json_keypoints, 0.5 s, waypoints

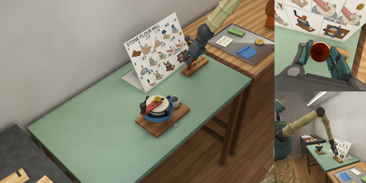R 812 -296 103, 35 -4 -94, -10 -99 1, 53. Base. Camera 13 1036 1299, 49 -54 -69, -76 -65 -3
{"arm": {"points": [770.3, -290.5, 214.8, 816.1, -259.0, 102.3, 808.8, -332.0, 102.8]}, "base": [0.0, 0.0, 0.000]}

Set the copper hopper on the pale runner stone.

{"arm": {"points": [757.3, -260.7, 265.1, 799.0, -225.5, 153.0, 797.0, -293.3, 151.5]}, "base": [-0.1, 0.0, 0.000]}
